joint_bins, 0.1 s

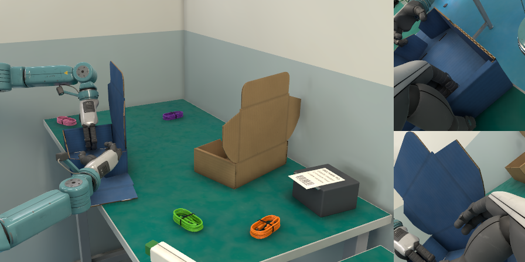R joints 43 1 -43 69 113 -28 -8, 546 152 883, -23 97 -5, 96 23 14, 54, tips 15 12 124, 21 82 126, 4 82 125. L joints 66 56 -51 75 -84 84 108, 526 368 825, -1 15 -99, -11 98 15, 29, tips 15 -31 125, 21 -75 125, 4 -75 125. Torso joints 226. Base. Camera 551 -1036 1374, 22 91 -35, 97 -23 0

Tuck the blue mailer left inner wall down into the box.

128 128 128 128 128 128 128 160 128 128 128 128 128 128 129 128 128 124 128 133 121 138 128 120 2 129 118 124 128 135 126 128 132 127 128 128 128 128
